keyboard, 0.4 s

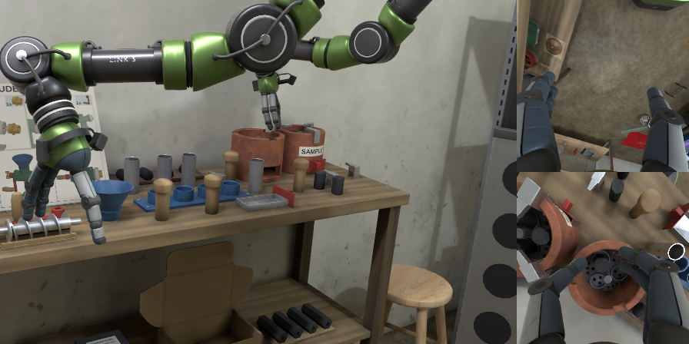R 74 291 1635, 26 96 -12, -23 -6 -97, 45, tips 0 -32 145, 12 30 147, -12 31 146. L -270 320 806, 0 100 0, 84 0 -55, 126, tips 0 75 145, 12 -74 147, -12 -74 147. Base. Camera 457, 2 26 96, 100 -8 0

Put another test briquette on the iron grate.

R> d37 f2 s17 k3 e33 j13
